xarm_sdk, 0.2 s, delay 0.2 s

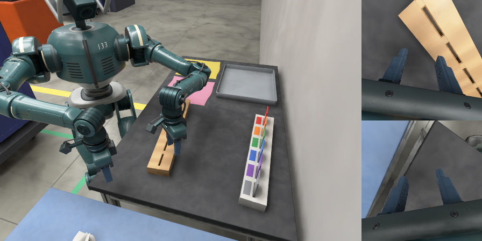R 536 -28 80, -1 0 -100, -99 -10 1, 45. L 515 210 86, 0 1 -100, -99 -11 0, 46. Base. Camera 1053 24 654, -73 29 -62, 37 93 0
right.set_servo_cartesian([536.4, -28.3, 80.2, 179.3, 0.1, -84.1])
right.set_gripper_position(350)
left.set_servo_cartesian([515.3, 209.9, 86.0, -179.8, 0.6, -83.6])
left.set_gripper_position(355)
base.move(0.0, 0.0, 0.0)

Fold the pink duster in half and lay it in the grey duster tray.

right.set_servo_cartesian([535.2, -28.5, 81.2, 179.6, 0.1, -84.1])
left.set_servo_cartesian([514.3, 209.8, 86.8, -179.8, 0.6, -83.7])
base.move(-99.7, 31.0, 13.4)
